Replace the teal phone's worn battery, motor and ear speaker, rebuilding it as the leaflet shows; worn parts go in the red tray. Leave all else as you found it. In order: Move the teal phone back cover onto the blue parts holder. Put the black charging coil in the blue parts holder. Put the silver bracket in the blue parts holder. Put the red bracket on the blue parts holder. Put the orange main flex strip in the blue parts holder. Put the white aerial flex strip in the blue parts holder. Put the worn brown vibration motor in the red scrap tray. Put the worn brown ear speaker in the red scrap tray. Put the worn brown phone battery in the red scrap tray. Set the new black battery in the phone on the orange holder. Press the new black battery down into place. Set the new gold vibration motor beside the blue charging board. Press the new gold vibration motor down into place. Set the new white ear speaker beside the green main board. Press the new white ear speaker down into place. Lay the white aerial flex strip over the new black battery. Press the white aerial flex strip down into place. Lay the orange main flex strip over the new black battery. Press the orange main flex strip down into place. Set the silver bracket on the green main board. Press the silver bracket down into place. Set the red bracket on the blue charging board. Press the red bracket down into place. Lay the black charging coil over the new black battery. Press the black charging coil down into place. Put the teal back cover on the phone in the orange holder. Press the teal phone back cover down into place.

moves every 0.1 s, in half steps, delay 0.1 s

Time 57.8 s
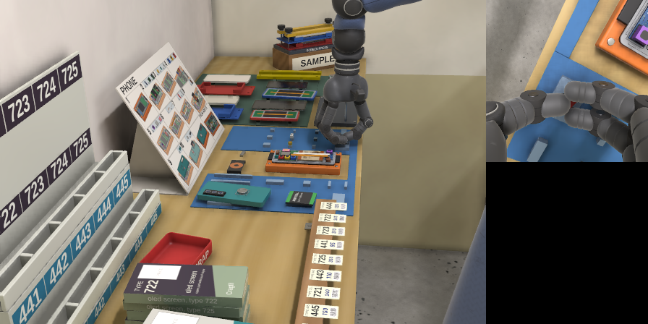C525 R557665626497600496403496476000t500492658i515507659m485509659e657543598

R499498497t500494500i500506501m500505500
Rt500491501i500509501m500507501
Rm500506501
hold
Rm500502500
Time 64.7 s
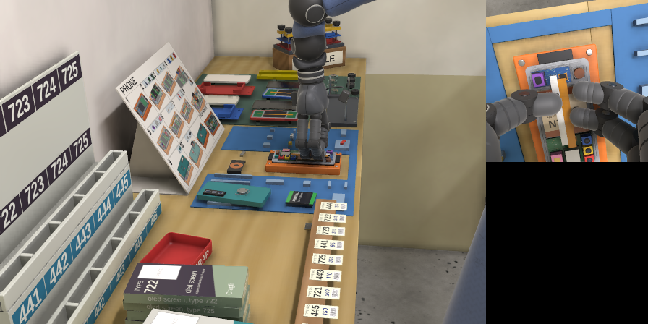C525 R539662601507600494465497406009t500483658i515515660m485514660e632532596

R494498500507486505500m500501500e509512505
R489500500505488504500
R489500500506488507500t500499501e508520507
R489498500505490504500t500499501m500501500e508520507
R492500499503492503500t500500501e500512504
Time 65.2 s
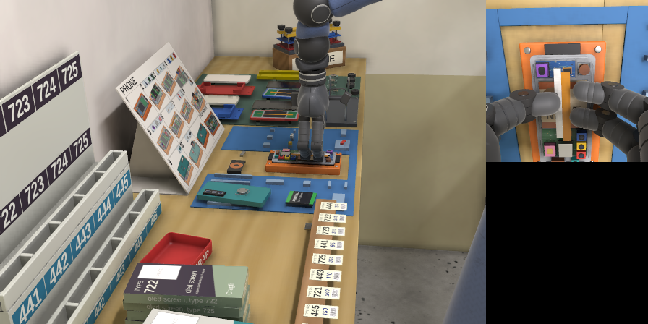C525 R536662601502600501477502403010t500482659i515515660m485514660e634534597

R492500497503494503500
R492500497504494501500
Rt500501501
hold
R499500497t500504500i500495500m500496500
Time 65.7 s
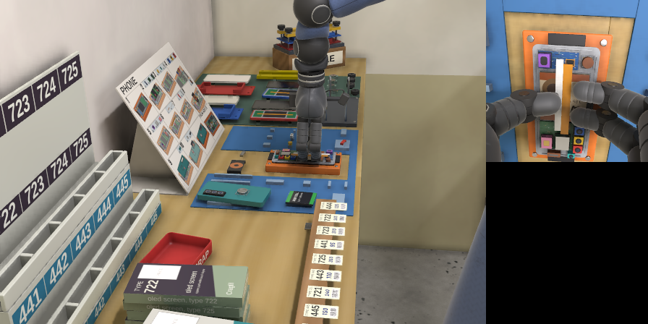C525 R535662602501600504481504402009t500483659i515515660m485515660e634534597

Rt500505500m500495500
Rt500505500i500495500m500495500
Rt500504500i500495500m500499500
Rt500504500i500500499
Rt500499499i500499499m500499499
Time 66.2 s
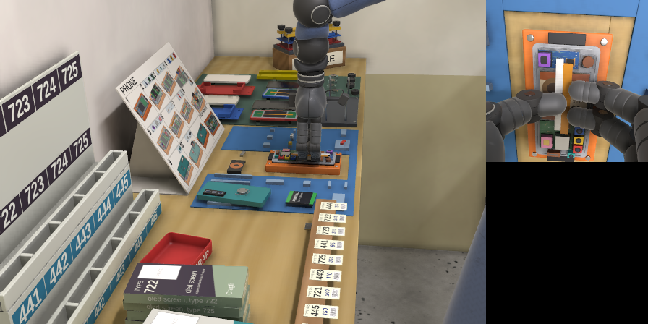C525 R535662602501600504481504402000t500489659i515511661m485511661e633534597

Rt500500498i500497498m500497498
Rt500501498i500496498m500496498
Rt500502499i500496499m500496499
hold
hold
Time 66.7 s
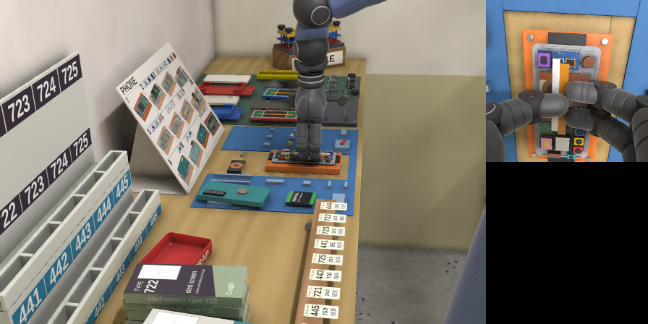C525 R535662602501600503481503402000t500491657i515507659m485507659e633534597

hold
R501492498t500501500
R501486498
R500484496i500499500m500499500
R500484496
R501486498
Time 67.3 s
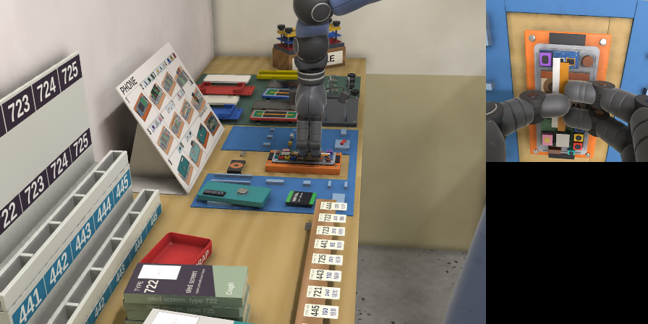C525 R535660601501600503481503402000t500491657i515507659m485507659e634533597

R501486498t500501500
hold
hold
Rm500499500
Ri500499500
R499496497499500502500
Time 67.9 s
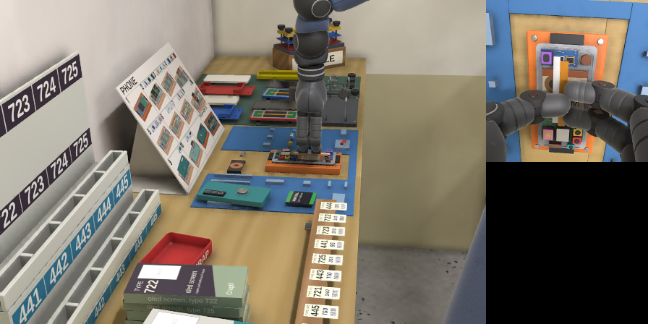C525 R535658602501600503481503402000t500492657i515506659m485506659e634532596

R498498495495500502500t500499500i500501500m500502500
R496500492489500502500t500495501i500506500m500506500
R493502489483500505500t500492502i500509501m500509501
R494504487481500506500t500493501
R495504490483500505500
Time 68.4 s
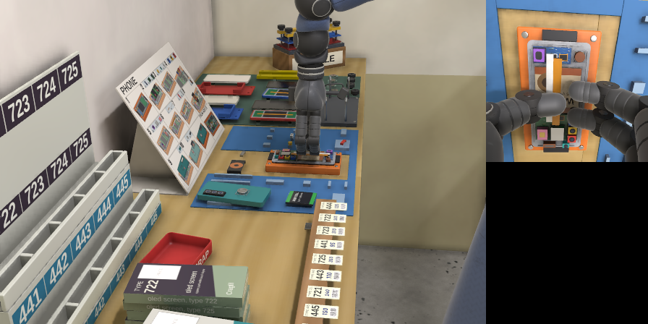C525 R533659599497600492482491402006t500485659i515514660m485514660e637536598

R496502492489500502500i500502500
R498504495
R500506496
R500504496
R501502496
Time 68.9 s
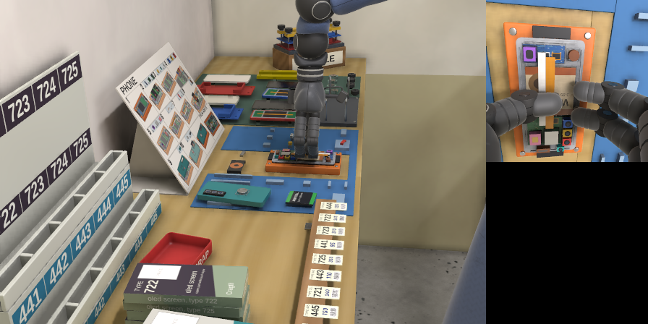C525 R533661599497599487482486403009t500483658i515515660m485515660e637538599

R501500498
hold
R500498496
R499498491
R499498491t500499501
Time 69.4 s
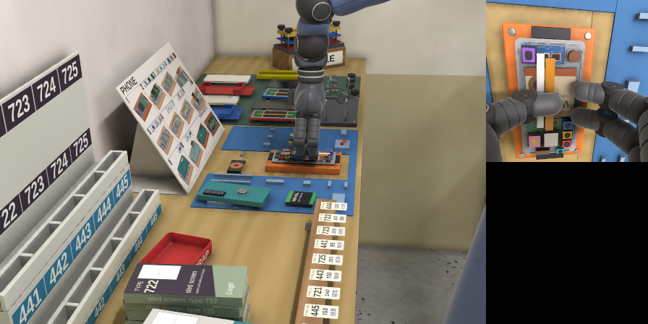C525 R533661598497599487482486403009t500483658i515515660m485515660e637538599

R499498491
R498498493
R498498493
R499498491
R499498491
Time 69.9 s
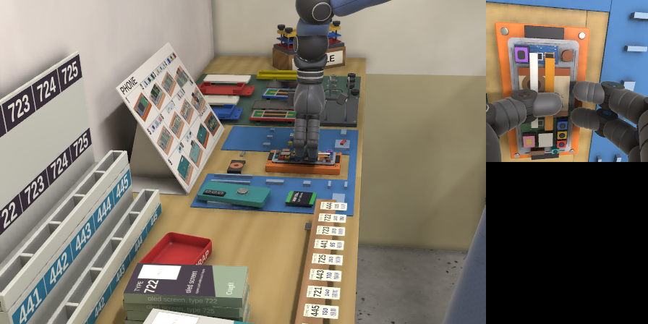C525 R532661596497599487482486403010t500483658i515516660m485515660e637538599

hold
Rt500499501
R499494497e498498499
R499490497e499494497
R501490498
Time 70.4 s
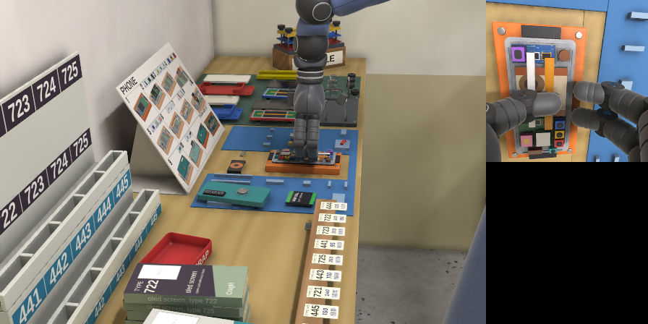C525 R532661596496599487482486403010t500482659i515516660m485515660e637537598

R504490501504500500500t500501500
R507492509510500497500
R510496514514500497500
R510496514514500497500
R509496510511500498500
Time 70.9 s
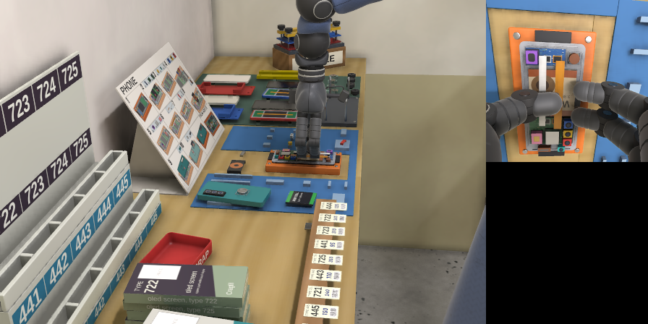C525 R534660599498600495481495402009t500483659i515516660m485515660e637535597

R505496504
hold
R501498498502500501500
hold
hold
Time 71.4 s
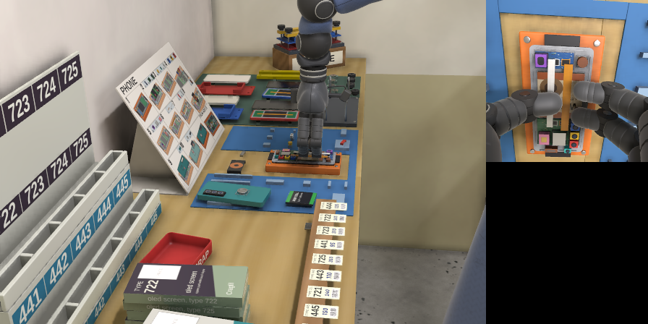C525 R535660601498600498481498402009t500483659i515516660m485515660e637535597

R492502497503500499500
R486508497503500497500
R490508498
R496506499
hold
